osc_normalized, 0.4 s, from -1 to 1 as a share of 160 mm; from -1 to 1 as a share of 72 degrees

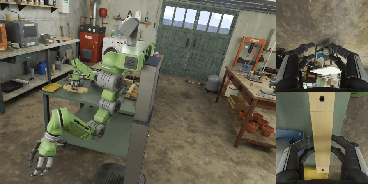R 620 -393 76, 1 0 -100, -11 99 0, 37, tips 19 -25 146, 18 28 146, -18 27 146, -18 -25 146. L 242 619 159, 27 33 -90, -76 65 1, 40, tips 19 28 146, 18 -28 146, -18 -28 146, -18 28 146. Base. Camera -225 1134 833, 14 -91 -39, -97 -21 14

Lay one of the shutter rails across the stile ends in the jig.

[-0.619, -0.135, 0.056, -0.001, 0.005, -0.023, 0.65, 0.000, 0.000, 0.000, 0.000, 0.000, 0.000, 0.000, 0.000, 0.000, 0.000, 0.000, 0.000, -0.002, 0.000, 0.000, 0.000, 0.000, 0.000, 0.37, 0.000, 0.000, 0.000, 0.000, 0.000, 0.000, 0.000, 0.000, 0.000, 0.000, 0.000, 0.000, 0.000, 0.000, 0.000]
